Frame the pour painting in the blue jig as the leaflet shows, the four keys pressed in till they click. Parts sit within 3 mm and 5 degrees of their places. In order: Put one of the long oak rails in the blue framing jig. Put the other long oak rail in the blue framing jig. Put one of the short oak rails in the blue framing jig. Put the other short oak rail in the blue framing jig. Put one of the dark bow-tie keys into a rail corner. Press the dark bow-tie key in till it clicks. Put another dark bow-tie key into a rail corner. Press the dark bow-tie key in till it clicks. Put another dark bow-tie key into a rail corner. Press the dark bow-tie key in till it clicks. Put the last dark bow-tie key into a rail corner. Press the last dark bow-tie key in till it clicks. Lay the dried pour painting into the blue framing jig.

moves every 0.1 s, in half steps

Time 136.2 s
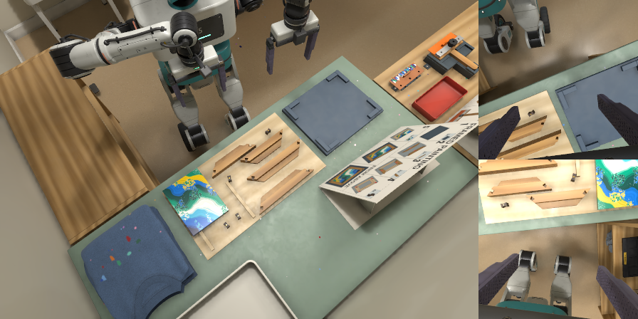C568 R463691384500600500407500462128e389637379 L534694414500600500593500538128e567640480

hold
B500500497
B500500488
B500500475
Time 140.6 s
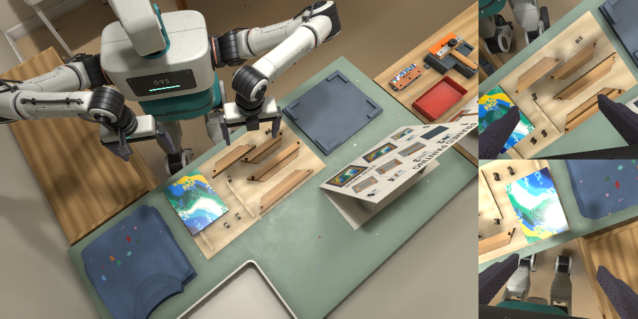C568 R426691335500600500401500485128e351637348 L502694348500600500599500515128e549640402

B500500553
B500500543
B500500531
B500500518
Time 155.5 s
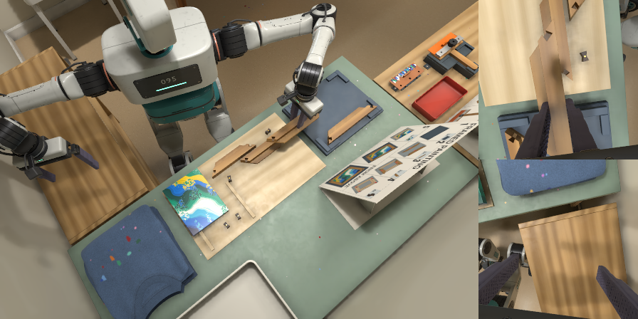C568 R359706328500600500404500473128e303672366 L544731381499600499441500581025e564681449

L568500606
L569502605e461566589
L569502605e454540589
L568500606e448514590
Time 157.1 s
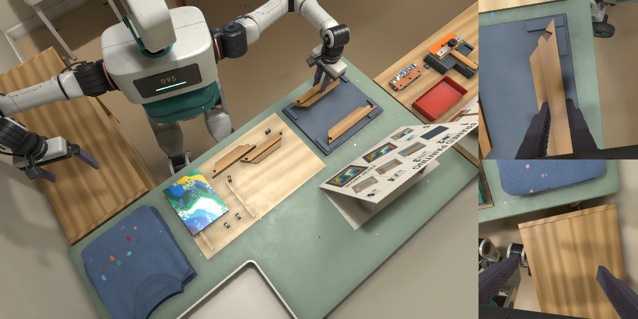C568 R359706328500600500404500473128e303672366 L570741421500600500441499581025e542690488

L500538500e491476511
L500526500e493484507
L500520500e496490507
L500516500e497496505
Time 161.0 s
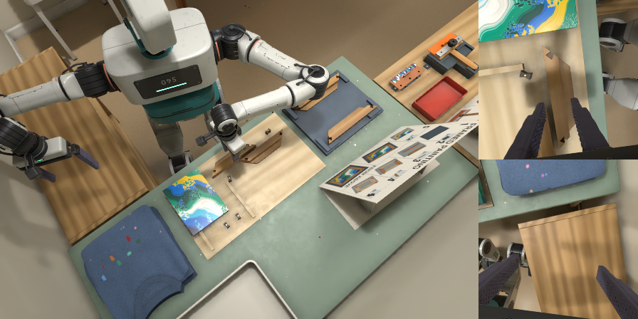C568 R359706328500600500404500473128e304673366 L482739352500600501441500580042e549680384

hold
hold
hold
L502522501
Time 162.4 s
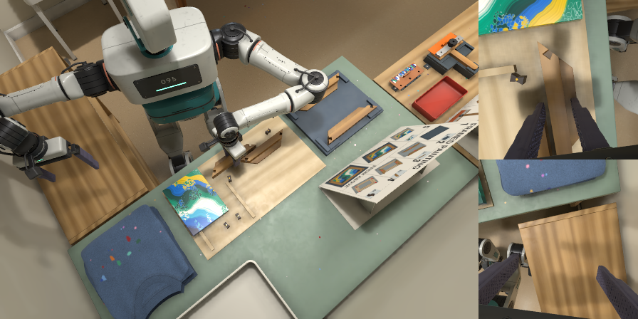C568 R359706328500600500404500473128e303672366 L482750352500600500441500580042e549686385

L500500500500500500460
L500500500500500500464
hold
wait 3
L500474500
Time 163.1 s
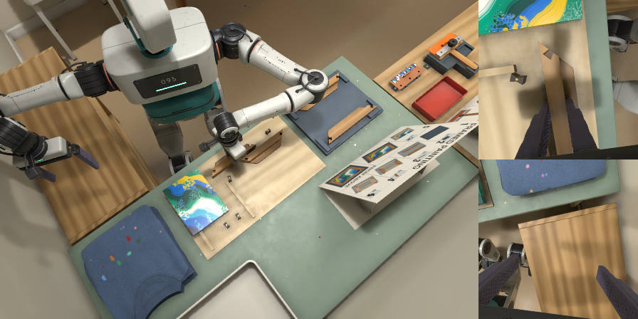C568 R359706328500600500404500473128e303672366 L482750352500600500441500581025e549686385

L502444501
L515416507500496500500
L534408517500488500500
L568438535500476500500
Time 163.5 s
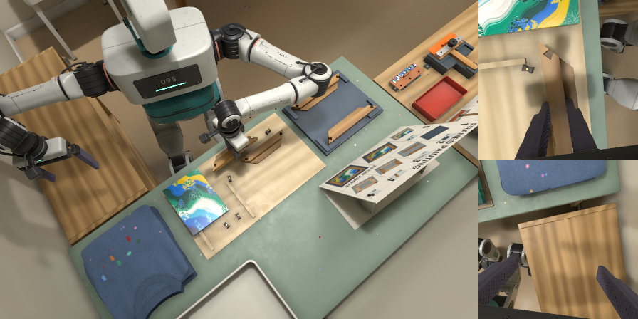C568 R359706328500600500404500473128e303672366 L485734354500600499437500578025e552679388

L596476553502466501500
L609496559502460501500
L611500560501460498500
L611502560502460497500
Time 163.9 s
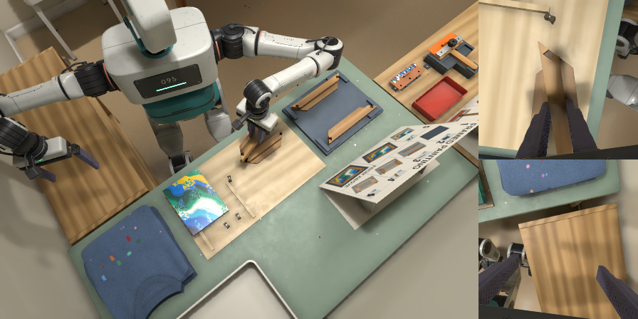C568 R359706328500600500404500473128e303672366 L508731366499600499418500558025e564680415

L611502560503460499500
L611502560503460499500
L611500560501460498500
L609500559501460498500
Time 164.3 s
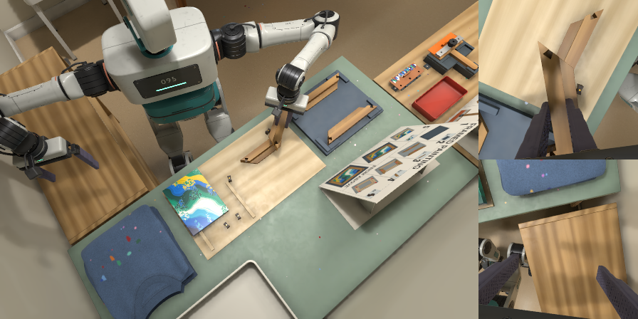C568 R359706328500600500404500473128e303672366 L532731379499600500405499530025e565682445

L609500559501460498500
L612500558501460498500e474506587
L612500558501460498500e473508573
L610500557501460498500e475506560
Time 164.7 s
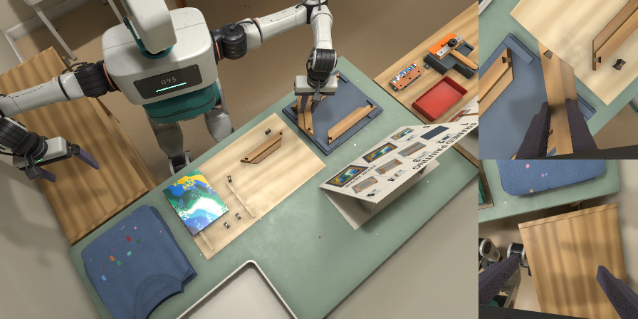C568 R359706328500600500404500473128e303673366 L556731392499600500400499500025e559683465

L612500558501462498500e478502547
L611500560501462498500e483502534
L611500560501460498500e488500523
L612500558502460497500e493500512
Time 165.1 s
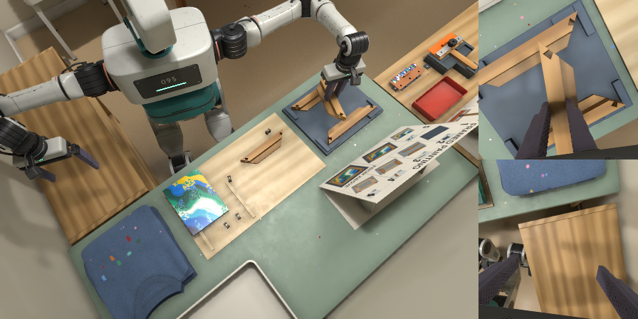C568 R359706328500600500404500473128e303672366 L580731405498600499404498471025e555683473

L612500556502460497500e499500502
L605502554502462497500e504500493
L597504549501466498500
L567514532501478498500
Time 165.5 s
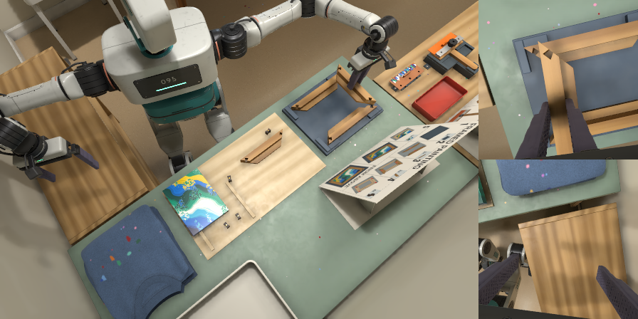C568 R359706328500600500404500473128e303672366 L603731417498600500417498445025e555683472

L534522514500490496500
L512516503500496496500
hold
hold
hold
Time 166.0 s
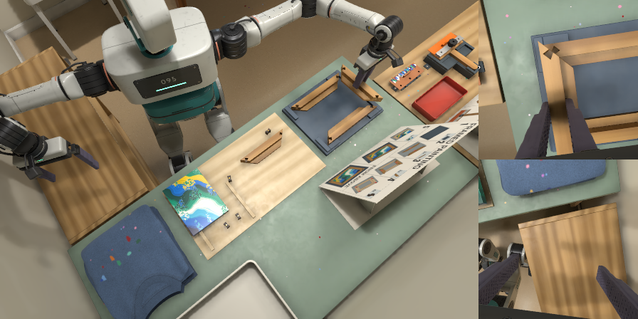C568 R359706328500600500404500473128e303672366 L607734419500600500420500441025e555683472

hold
L499500497
L499500497
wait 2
L500518500
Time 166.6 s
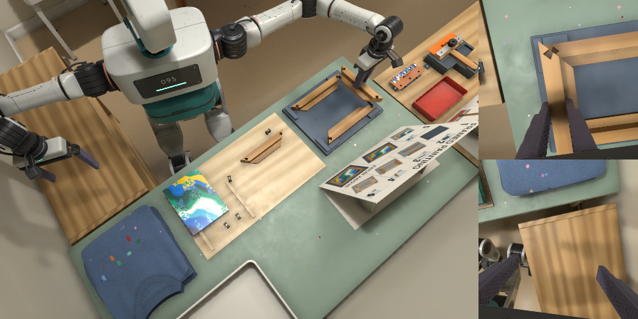C568 R359706328500600500404500473128e303672366 L607735419500600500419500441025e555683472

L502536501
L502538501
L500532500
L498524499500500500500
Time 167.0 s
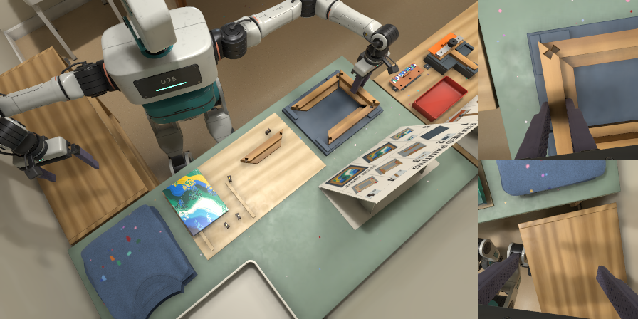C568 R359706328500600500404500473128e303672366 L607743419500600500420500441025e555683473

L498520499
L498516499
L498514499
L498512499
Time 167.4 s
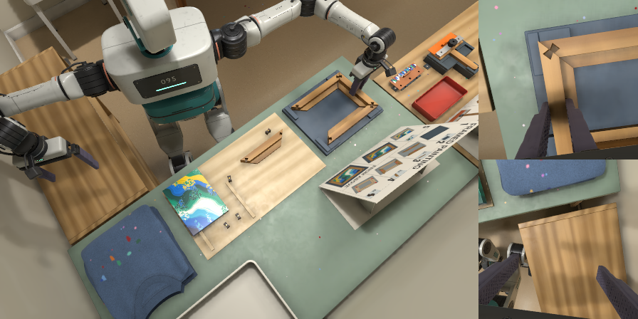C568 R359706328500600500404500473128e303672366 L607746419501600499420500440025e554683474

L498514499
hold
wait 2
L498506499501502503509
L498502499
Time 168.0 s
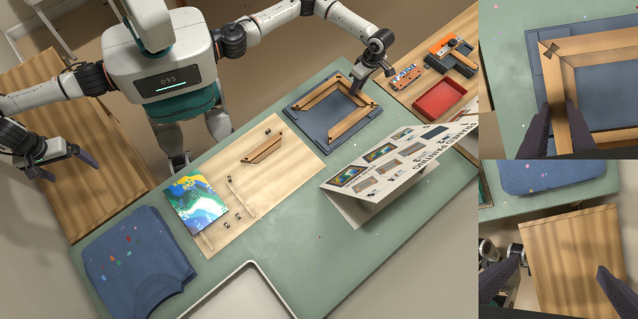C568 R359706328500600500404500473128e303672366 L607746419501600500420501440025e554683474

L498504499
L497506501
L497508501
L497508501
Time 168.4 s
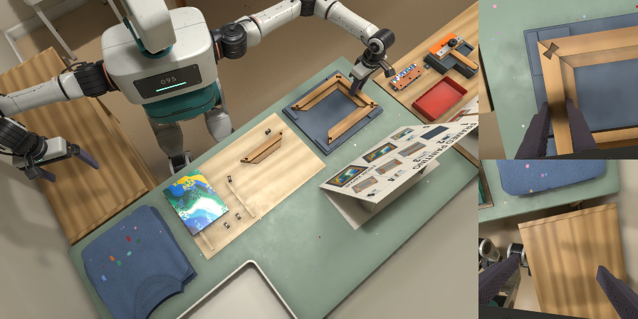C568 R359706328500600500404500473128e303672366 L607747419501600500420500441026e554682474

L497510501
L497512501
hold
hold
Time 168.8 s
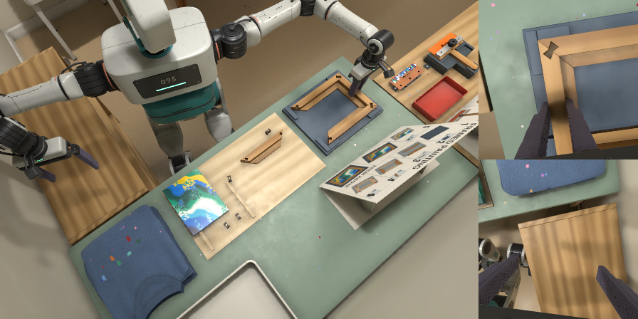C568 R359706328500600500404500473128e303672366 L607748419500600500419500441026e554682474

hold
hold
L500494500e503506499
L501490498e504506498
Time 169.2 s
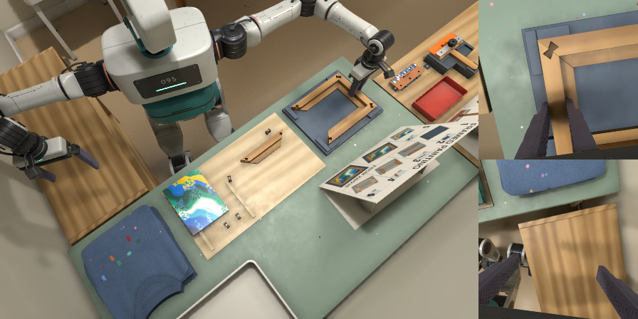C568 R359706328500600500404500473128e303672366 L607748419500600500419500441026e554683474

Le502504497
L501500498
L501504498
L501506498
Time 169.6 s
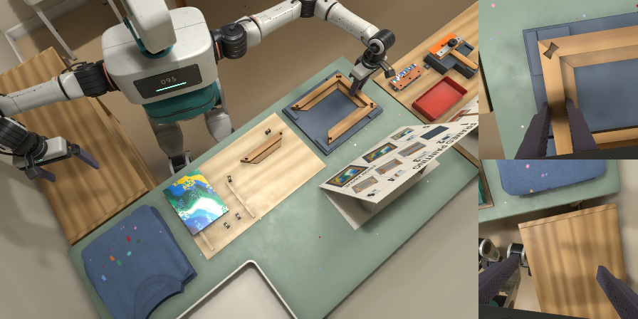C568 R359706328500600500404500473128e303672366 L607747419500600500419500441026e555684473

hold
L501504498
hold
hold
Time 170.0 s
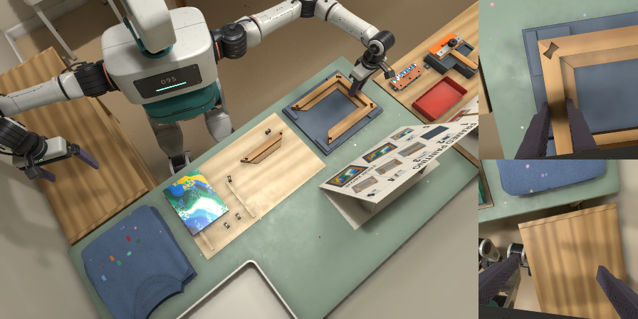C568 R359706328500600500404500473128e303672366 L607748419500600500419500441026e555683473

R500500500
hold
L501502498500500500510
hold
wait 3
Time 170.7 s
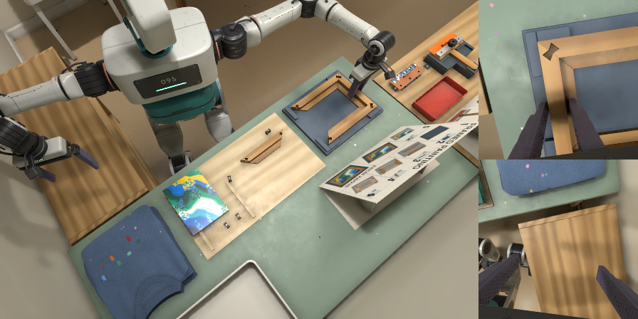C568 R359706328500600500404500473128e303672366 L607748419500600500419500441036e555683473

hold
L500496500
L499476502
L494454499500502500506
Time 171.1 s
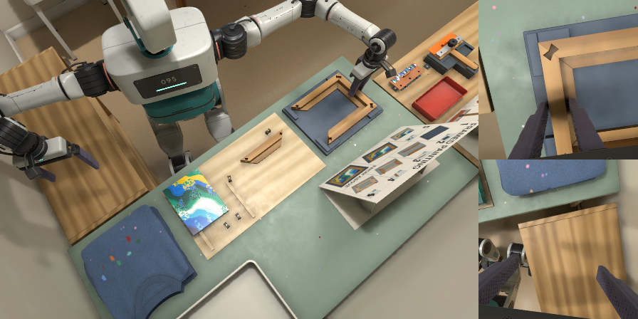C568 R359706328500600500404500473128e303672366 L607745419500600500419500441042e555683473

L472440485500512500500
L446440466500526500500
L423462454500538500500
L407488444500544500500e502504501
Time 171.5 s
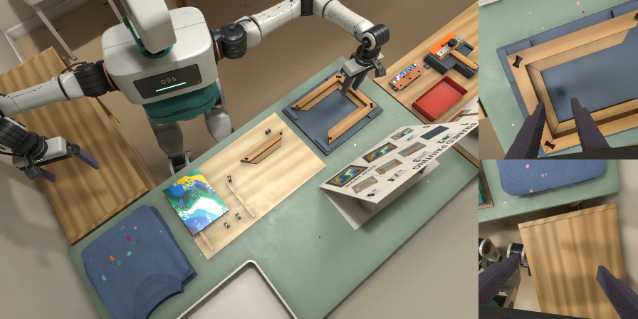C568 R359706328500600500404500473128e303672366 L593735411501600500408501460042e554683474

L401500440501548503500e506506494
L397500438501548503500e510504485
L396502440501548503500e514500478
L396502440499550502500e517500468
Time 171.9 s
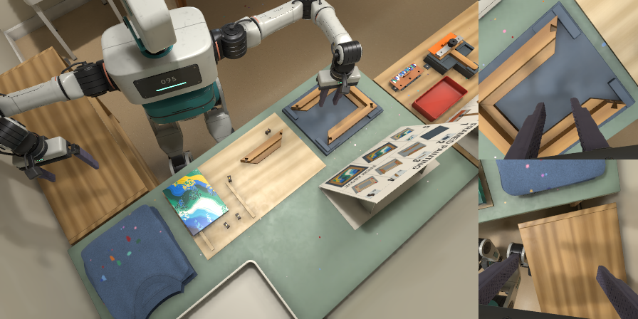C568 R359706328500600500404500473128e303672366 L571735398501600500400501495042e556683471

L397500438499550502500
L399500439501548503500
L399502439501548503500
L397502438499548502500
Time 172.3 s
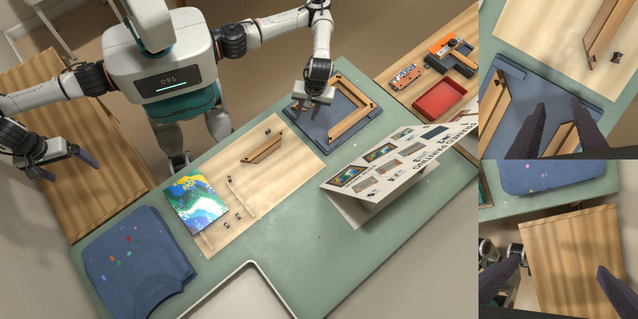C568 R359706328500600500404500473128e303672366 L549735385501600501405501532042e561683459

L397500438499548502500
L398500441501548503500
L399500439501548503500e512494394
L401500440499548502500e505490390
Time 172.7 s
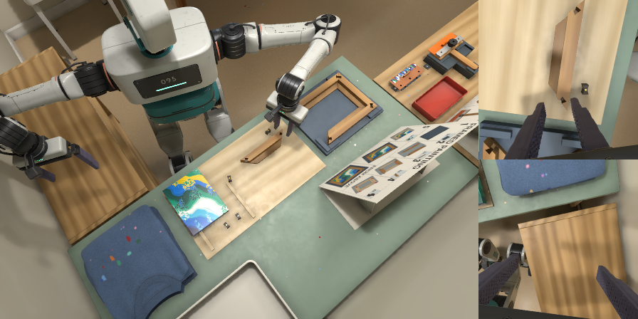C568 R359706328500600500404500473128e303672366 L527735371501600501423500564042e566682437

L407502444499544502500e496488394
L419508452499538502500e488496403
L448518470499524502500
L477526488499510502500
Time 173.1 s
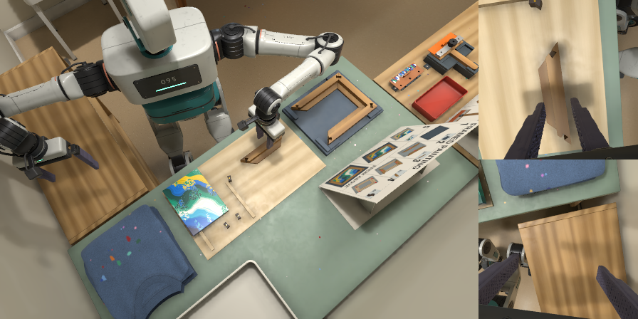C568 R359706328500600500404500473128e303672366 L512737363501600501440500580042e564681416

L495518497
hold
hold
hold
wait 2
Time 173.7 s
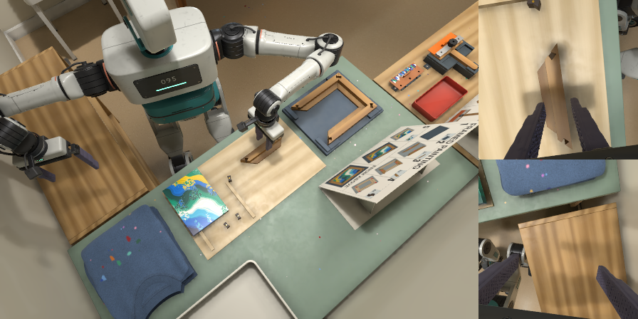C568 R359706328500600500404500473128e303672366 L512739363500600500441500580042e564682416

hold
L502500501
hold
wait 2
L500522500
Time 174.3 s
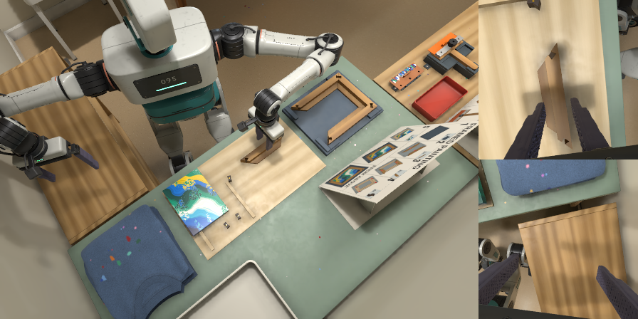C568 R359706328500600500404500473128e303672366 L512739363500600500441500580042e564682416

L499542502
L499546502
L500538500
L500526500
